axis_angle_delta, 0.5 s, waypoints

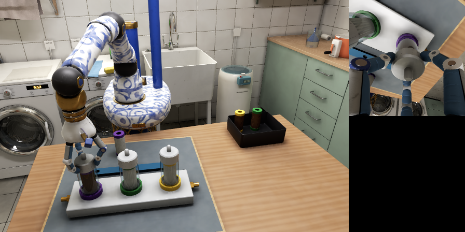R 623 -116 1025, 0 0 -100, -6 -100 0, 50, tips 0 -31 146, 30 18 146, -29 17 146. Base. Camera 1278 69 1507, -88 11 -47, 14 99 -2

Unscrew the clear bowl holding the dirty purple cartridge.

position: -0.1 -0.4 0.2; rotation: 0.00 0.00 1.00 64.9; gripper: 3.5; thumb: 0.0 3.3 -1.6; index: -4.0 -2.5 -2.7; middle: 4.0 -2.1 -2.6
base: 0.0 0.0 0.0
